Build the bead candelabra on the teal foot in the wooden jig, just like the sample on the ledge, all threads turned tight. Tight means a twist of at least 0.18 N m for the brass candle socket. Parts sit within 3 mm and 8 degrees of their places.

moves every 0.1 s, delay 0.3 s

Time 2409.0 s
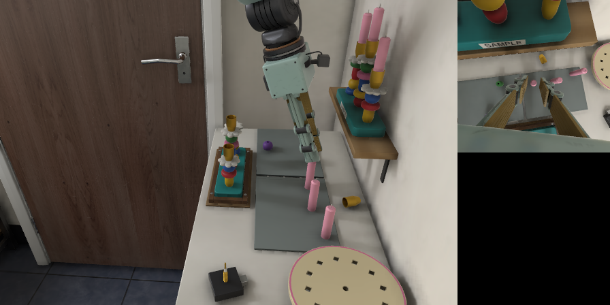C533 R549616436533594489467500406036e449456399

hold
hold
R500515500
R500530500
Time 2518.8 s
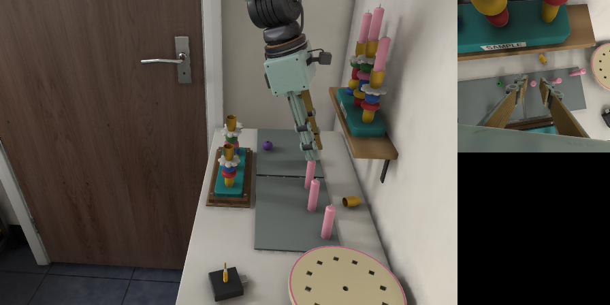C533 R550616436532594489467500406036e450458399

R500509500
R500504500
hold
R499500500500500500478
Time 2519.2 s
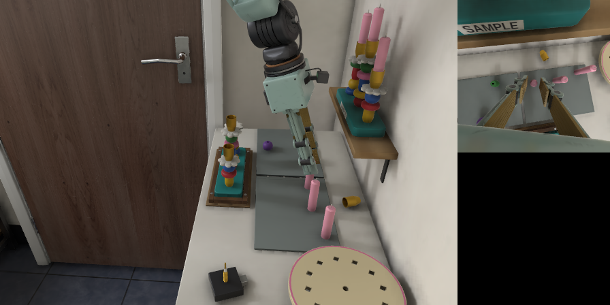C533 R549628436532594488467500406036e453464401

hold
hold
hold
hold
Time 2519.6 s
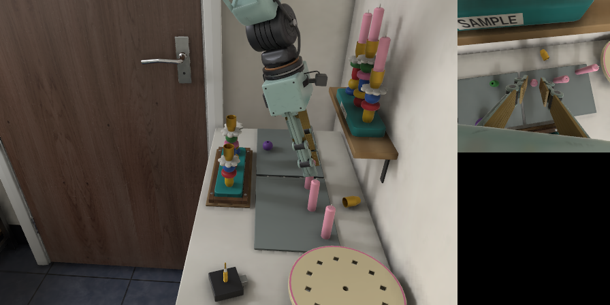C533 R549628436532594488467500406036e453464402

hold
hold
R500500500500500500493
R500500500500500500504
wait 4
R500491500
R500484500
R500490499
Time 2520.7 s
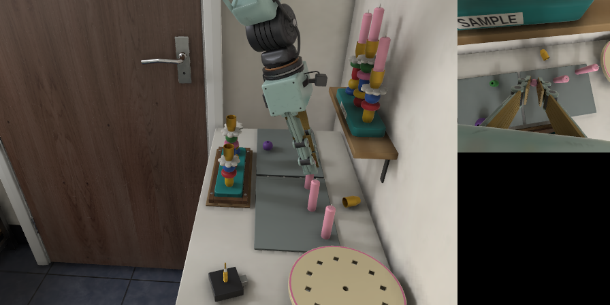C533 R549628436532594488467500406018e453464402

R501504500
R501512500
R500510500
R500506500
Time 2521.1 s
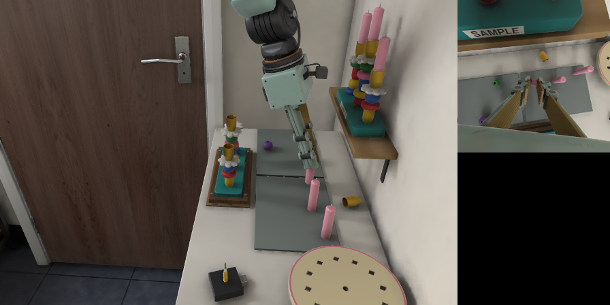C533 R549624436532594488467500406018e452462401

hold
hold
hold
R500500500500500500511
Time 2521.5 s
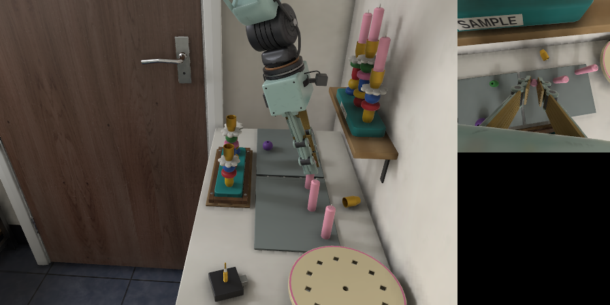C533 R549628436532594488467500406018e453464401

hold
hold
hold
hold
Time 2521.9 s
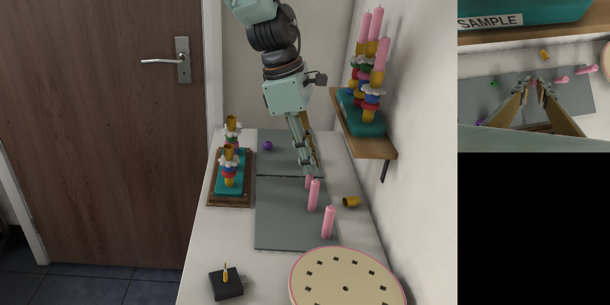C533 R549628436532594488467500406024e453464401

hold
R500483500
R500468500500500500506
R500467500
R501481500
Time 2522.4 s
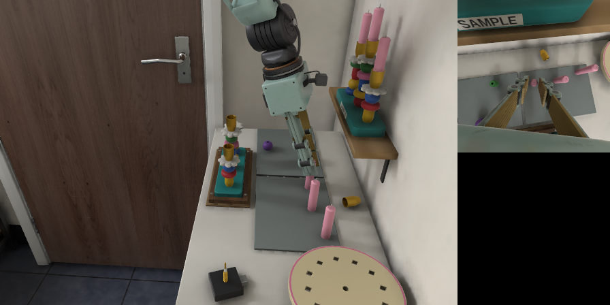C533 R550626436533594488467500406030e452462401

R500493500
R500496500
hold
hold
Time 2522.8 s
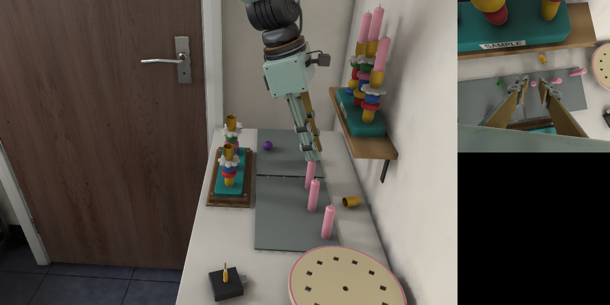C533 R549616436532594489467500406032e449456399

hold
hold
R500516500
R500530500
R501533500
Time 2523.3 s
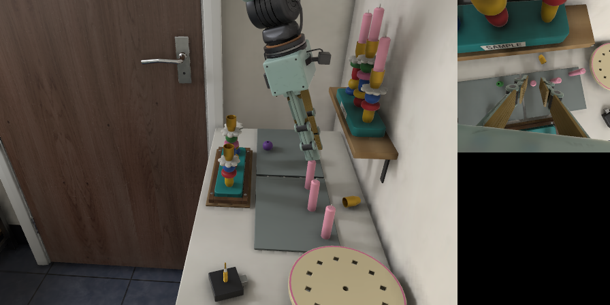C533 R550616436532594488467500406036e449457399

R500522500
R500510500
hold
hold
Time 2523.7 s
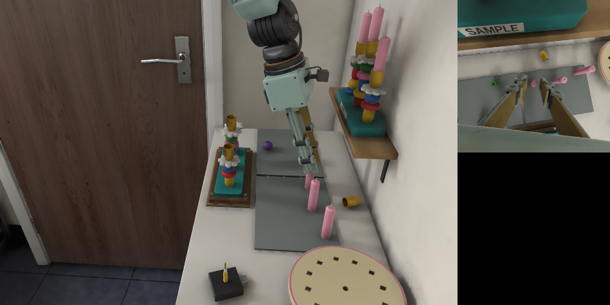C533 R550627436532594488467500406036e453464401

R499499500501500500478
hold
R500500500
hold
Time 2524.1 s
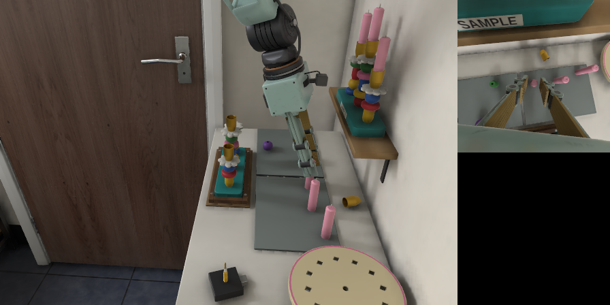C533 R550628436532594489467500406036e453464401

hold
hold
R500501500500500500493
R500501500500500500504
hold
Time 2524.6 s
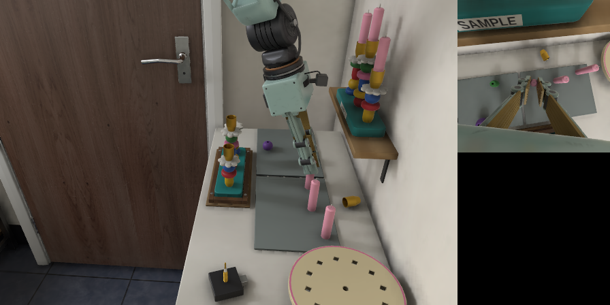C533 R550628436532594489467500406018e453464401

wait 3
R500492500
R500485500
R500490500
R501503500
R501511500
R500509500
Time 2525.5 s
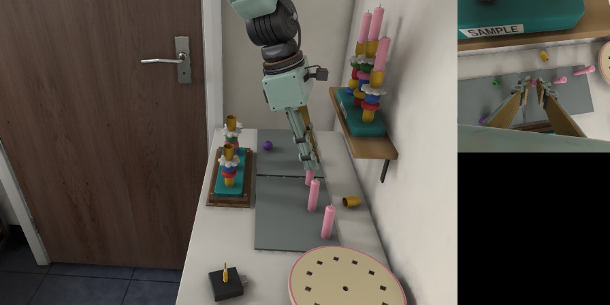C533 R549624436532594489467501406018e452461400

R500506500
hold
hold
hold
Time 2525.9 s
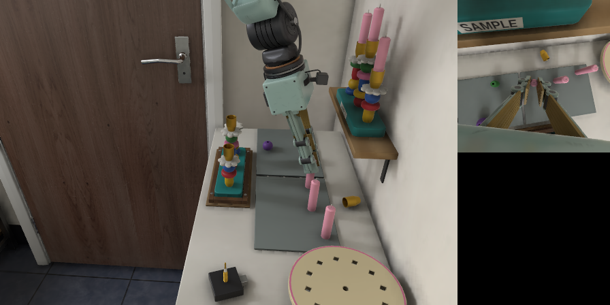C533 R550628436532594489467500406018e453464401

R500500500500500500511
hold
hold
hold
hold
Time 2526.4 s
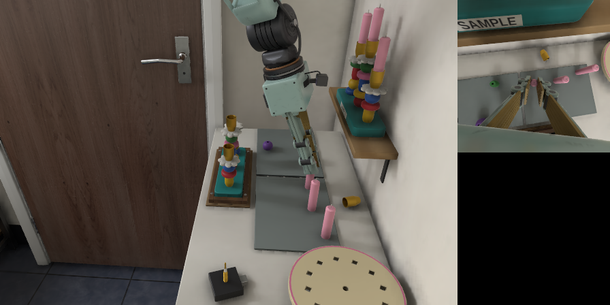C533 R550628436532594489467500406025e453464401

hold
R500483500
R500468500500500500506
R499467500
R500481500
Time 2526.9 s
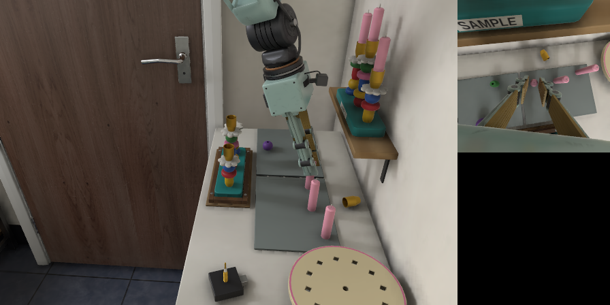C533 R550627436532594489467500406030e452462401

R500493500
hold
hold
hold
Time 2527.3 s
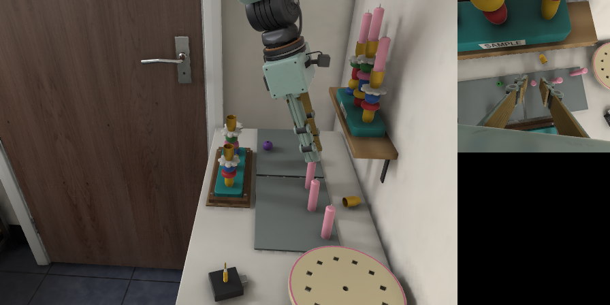C533 R549616436533594489467501406036e449456399

hold
R500500500
hold
hold
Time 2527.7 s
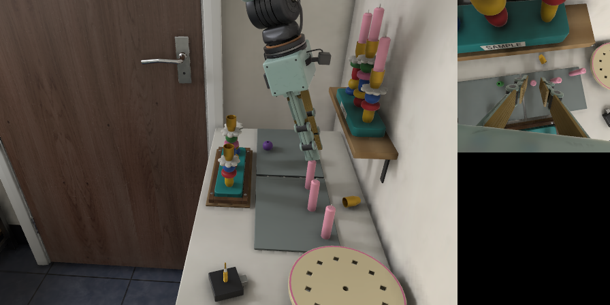C533 R549616436532594489467500406036e449456399

R500516500
R500530500
R501533500
R500522500500500500500
R500510500
hold
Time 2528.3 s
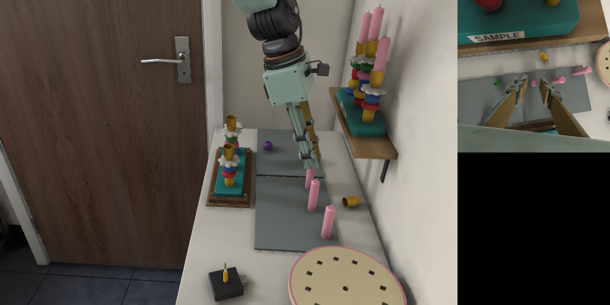C533 R550626436532594489466500406036e452462401

hold
R500499500500500500478
hold
hold
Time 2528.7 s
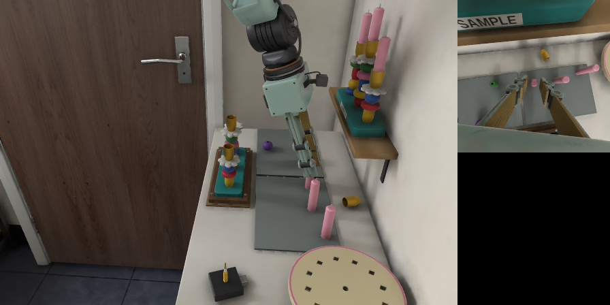C533 R550628436532594489467500406036e453464401

hold
hold
hold
R500500500500500500493
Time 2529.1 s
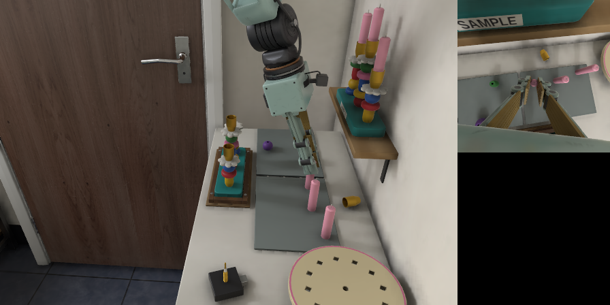C533 R550628436532594489467500406018e453464401

R500500500500500500504
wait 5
R500491500
R500484500
R499490500
R500504500
R501512500
R500510500
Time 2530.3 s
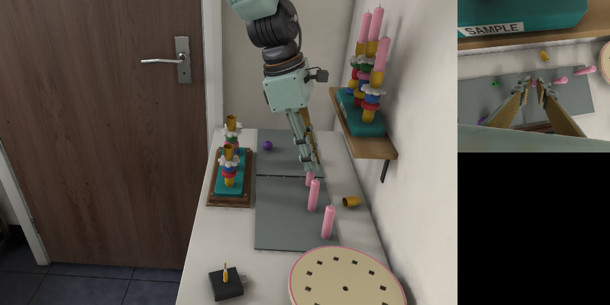C533 R549624436532594489467500406018e451461400

R500506500
R500502500
R500500500
hold
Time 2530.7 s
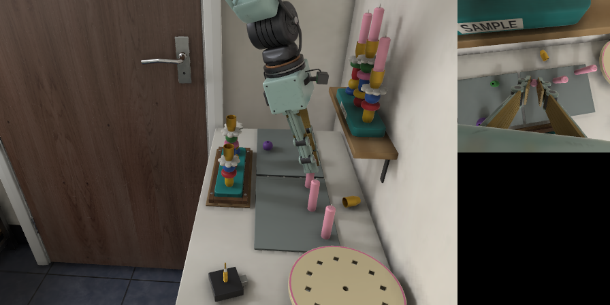C533 R550628436532594489467500406018e453464401

R500500500500500500511
R500500500
hold
hold
hold
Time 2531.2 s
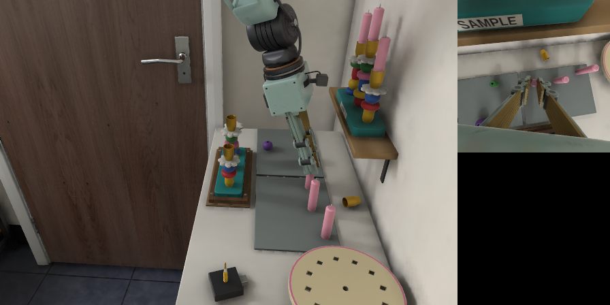C533 R550628436532594489467500406019e453464401

hold
R500483500
R500467500500500500506
R499466500
R500481501
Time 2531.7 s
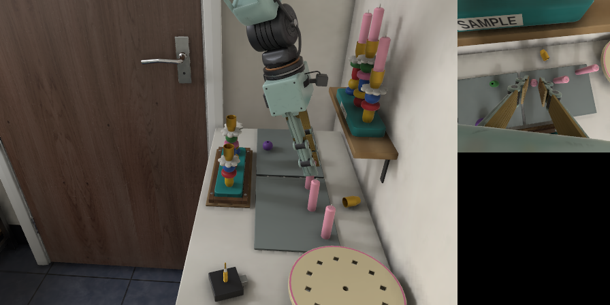C533 R550628436532594489467500406030e452462401

R500494500
hold
hold
hold
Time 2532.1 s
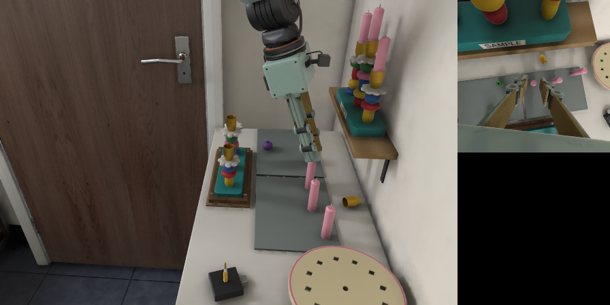C533 R549616436532594489467500406036e449457399

hold
hold
R500515500
R500529500
R501532500
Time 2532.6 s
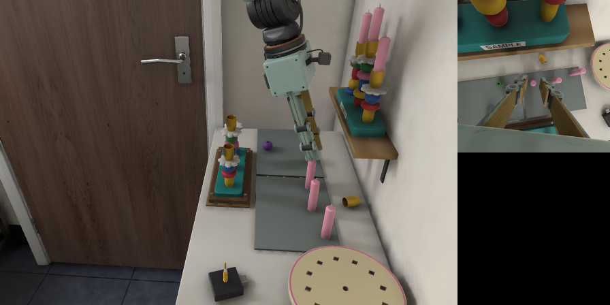C533 R549616436532594489467500406036e449457399

R500522500
R500510501
hold
hold
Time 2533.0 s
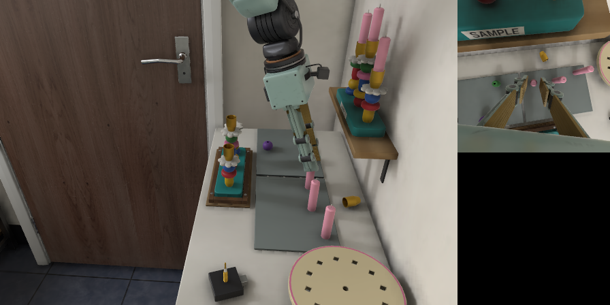C533 R550626436532594488467500406036e453463401

R500499499500500500478
hold
hold
hold
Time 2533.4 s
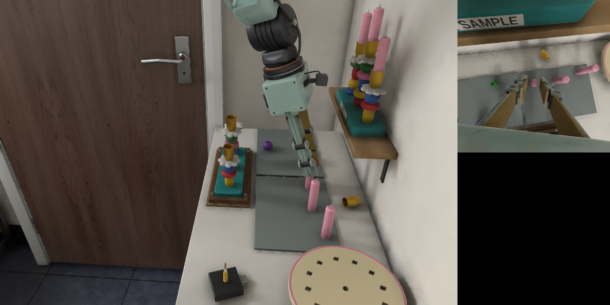C533 R550628436532594489467500406036e453464401

hold
hold
hold
R500500500500500500493
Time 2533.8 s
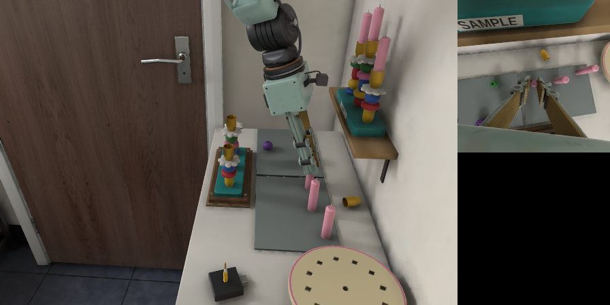C533 R550628436532594488467500406018e453464401

R500500500500500500504
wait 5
R500491500
R500484500
R499490500
R500504500
R501512500
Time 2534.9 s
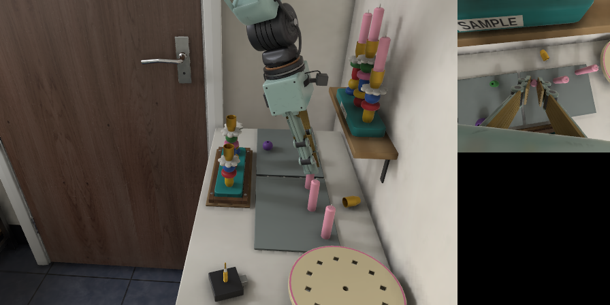C533 R550626436532594489467500406018e452462401

R500510500
R500506501
hold
hold
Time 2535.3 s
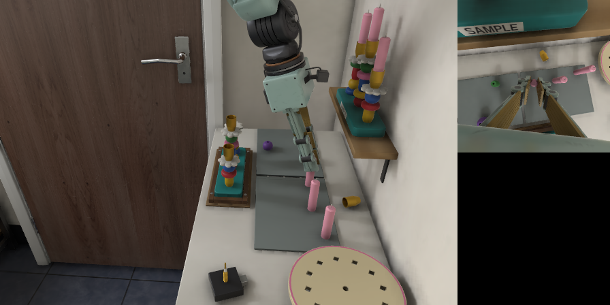C533 R550627436532594488467500406018e453464401

hold
R500500499500500500511
hold
R500500500
hold
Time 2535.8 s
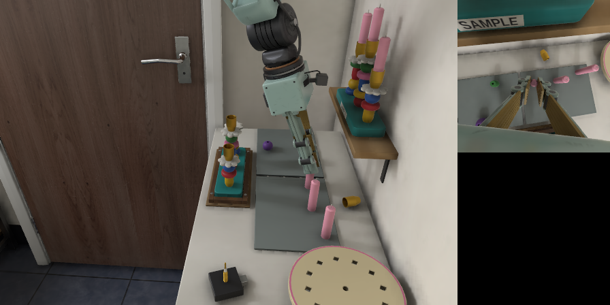C533 R550628436532594488467500406018e453464401

hold
hold
R500483500
R500468500500500500506
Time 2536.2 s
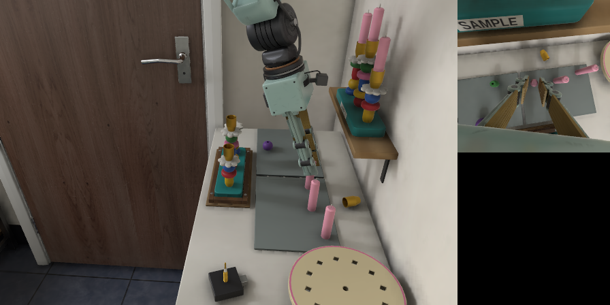C533 R550628436532594488467500406030e453464401

R499467500
R500481500
R500494500
R500497500
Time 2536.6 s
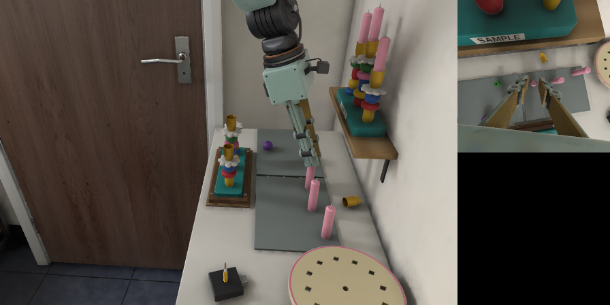C533 R549617436533594489467500406036e449457399

hold
hold
hold
hold
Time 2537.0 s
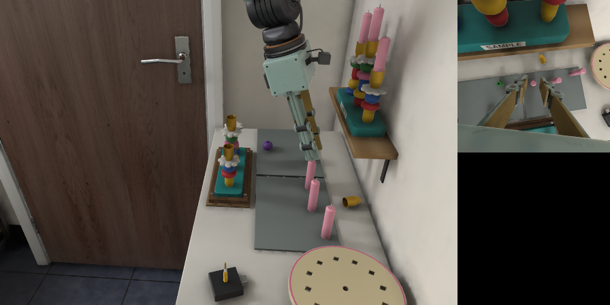C533 R549616436532594488467500406036e449457399

R500515500
R500529500
R501533500
R500523499
R500510500
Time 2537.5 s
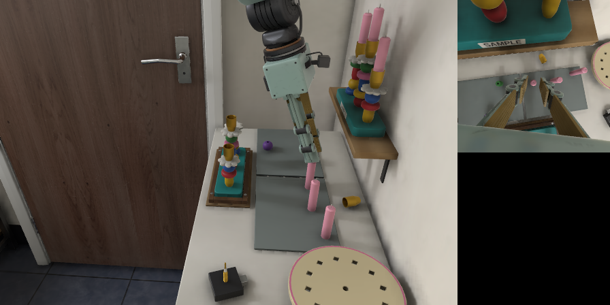C533 R550622436532594488467500406036e451460400

hold
hold
R500500500500500500478
hold
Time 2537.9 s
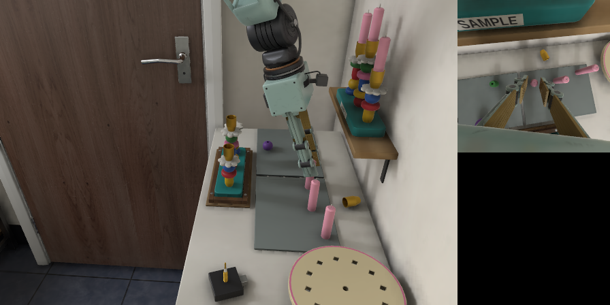C533 R550628436532594488467500406036e453464401

hold
hold
hold
hold
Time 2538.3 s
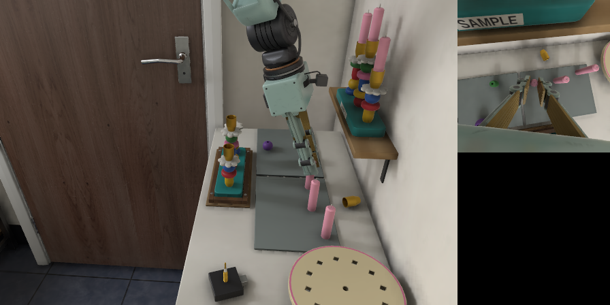C533 R550628436532594488467500406019e453464401

R500500500500500500493
R500500500500500500504
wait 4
R500490500
R500484500
R499490500
R500505500
R501512500500500500500
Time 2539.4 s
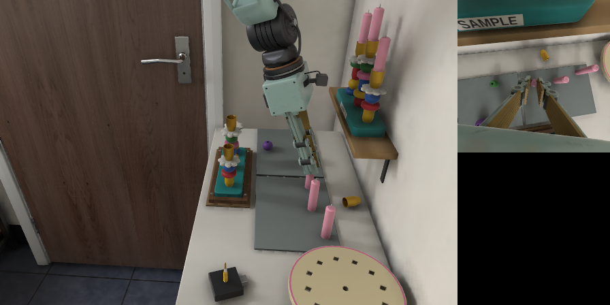C533 R550626436533594488467500406018e452462401

R501510500
R500506500
hold
hold
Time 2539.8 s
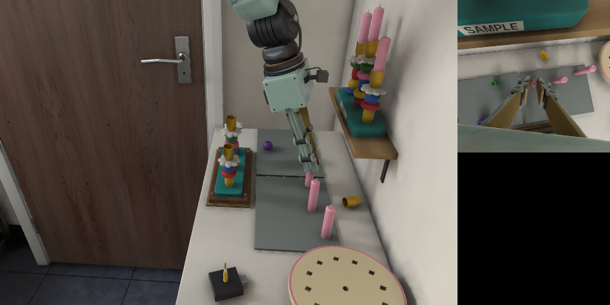C533 R550627436532594488467500406018e453464401

hold
R500501500500500500511
hold
R500500500
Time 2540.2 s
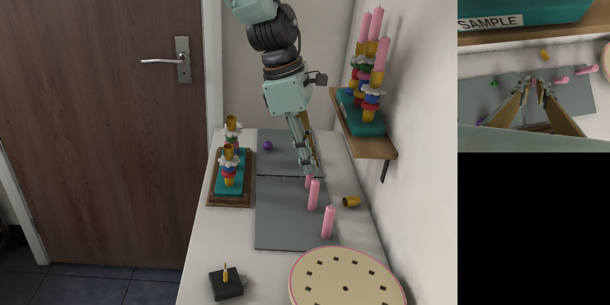C533 R550628436532594489467500406018e453464401

hold
hold
hold
hold
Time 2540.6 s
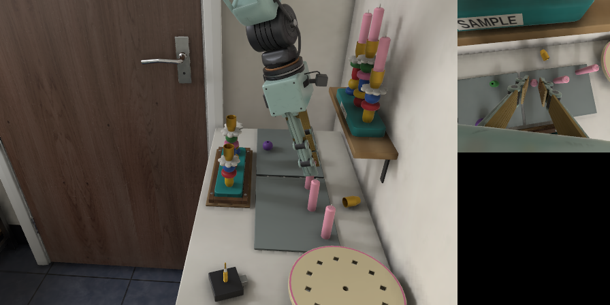C533 R550628436532594489467500406030e453464401

hold
hold
hold
hold
